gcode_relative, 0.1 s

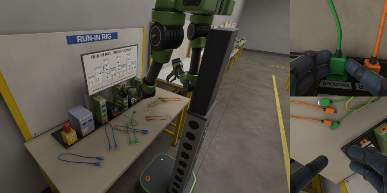R 344 -450 247, 41 8 -91, 41 87 26, 28, tips 0 -23 146, 12 22 147, -12 22 147. L 541 103 55, 14 -6 -99, 4 100 -6, 16, tips 0 16 144, 12 -18 146, -12 -18 146. Base. Camera -254 831 843, 50 -71 -50, -80 -60 5

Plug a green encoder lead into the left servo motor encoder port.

T2 G91 G1 X1.9 Y0.0 Z0.1 A0.0 B0.0 C0.0 S1.7
